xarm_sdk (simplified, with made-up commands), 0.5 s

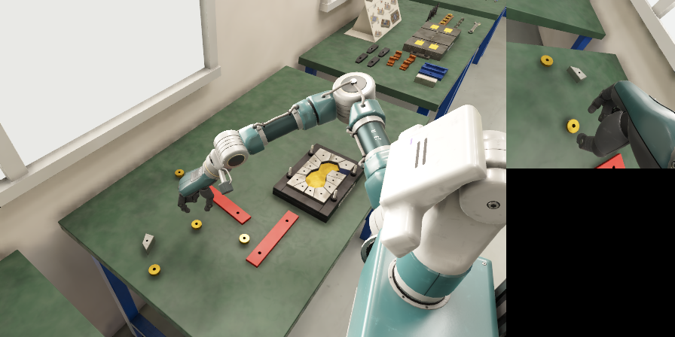R 545 -225 936, -2 -3 -100, 88 47 -3, 23, tips 15 20 124, 15 73 125, 6 44 75, -10 40 66, -22 39 60. Base. Camera 177 309 1696, 26 -67 -69, -92 -38 2
arm.set_servo_cartesian([544.8, -224.7, 935.9, -178.3, 1.0, 118.3])
arm.set_gripper_position(207)
arm.move_thumb(15.0, 20.1, 124.2)
arm.move_index(15.0, 73.4, 125.2)
arm.move_middle(5.9, 43.5, 74.5)
arm.move_ring(-9.7, 40.3, 65.9)
arm.move_little(-21.6, 39.2, 59.8)
base.move(0.0, 0.0, 0.0)

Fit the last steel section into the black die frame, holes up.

arm.set_servo_cartesian([630.3, -136.6, 920.5, -179.8, 0.7, 106.4])
arm.move_thumb(15.1, 19.9, 124.2)
arm.move_index(15.2, 73.4, 125.3)
arm.move_middle(5.8, 43.6, 74.6)
arm.move_ring(-9.8, 40.3, 66.3)
arm.move_little(-20.9, 39.2, 59.8)
base.move(0.1, 0.0, 0.0)
